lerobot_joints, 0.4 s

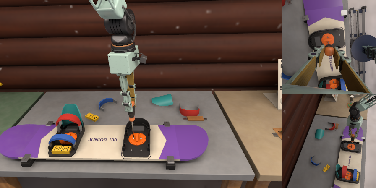R joints 24 26 115 -5 40 86, 619 -278 245, -3 -5 -100, -96 27 2, 32. Torso joints 145. Camera -93 -367 717, 86 5 -51, 4 -100 -3
{"j1.pos": 23.6, "j2.pos": 25.7, "j3.pos": 115.1, "j4.pos": -5.0, "j5.pos": 39.9, "j6.pos": 85.8, "grip.pos": 18, "t1.pos": 144.6}

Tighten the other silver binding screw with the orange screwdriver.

{"j1.pos": 23.9, "j2.pos": 24.7, "j3.pos": 116.8, "j4.pos": -4.8, "j5.pos": 36.9, "j6.pos": 47.5, "grip.pos": 10, "t1.pos": 144.6}
